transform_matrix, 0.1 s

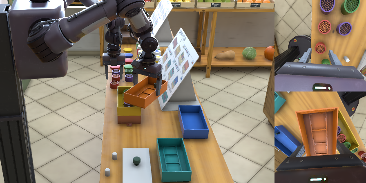R 460 -43 141, 0 0 -100, -74 67 0, 99. L 366 281 61, 0 0 -100, 99 -15 0, 60. Base. Camera 137 -1403 840, 18 87 -45, 98 -20 2
right matrix: -0.669 -0.744 -0.002 0.460 -0.744 0.669 0.000 -0.043 0.002 0.001 -1.000 0.141; gripper: 0.099
left matrix: 0.154 0.988 -0.002 0.366 0.988 -0.154 0.000 0.281 0.000 -0.003 -1.000 0.061; gripper: 0.060
base: 0.000 0.000 0.000

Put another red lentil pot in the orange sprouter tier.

right matrix: -0.438 -0.899 -0.003 0.446 -0.899 0.438 -0.002 -0.031 0.003 0.001 -1.000 0.142; gripper: 0.088
left matrix: 0.154 0.988 -0.002 0.366 0.988 -0.154 0.002 0.281 0.001 -0.002 -1.000 0.061
